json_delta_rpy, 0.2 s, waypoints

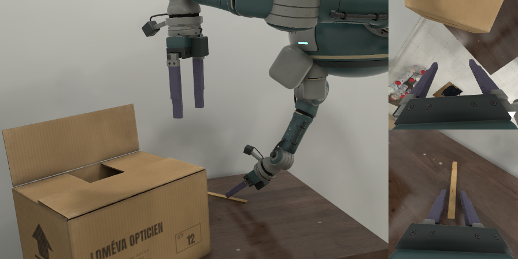R 165 -427 29, 50 -60 -62, -77 -64 0, 36. L 398 55 425, 0 -2 -100, -65 -76 2, 80. Camera 576 894 590, -21 -95 -24, -97 23 -6

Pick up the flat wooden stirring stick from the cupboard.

{"right": {"position": {"x": -1.2, "y": 1.9, "z": -5.1}, "rotation": {"roll": 0.0, "pitch": 0.0, "yaw": -0.5}, "grip": 0.40}, "left": {"position": {"x": 0.0, "y": -0.1, "z": -0.2}}}
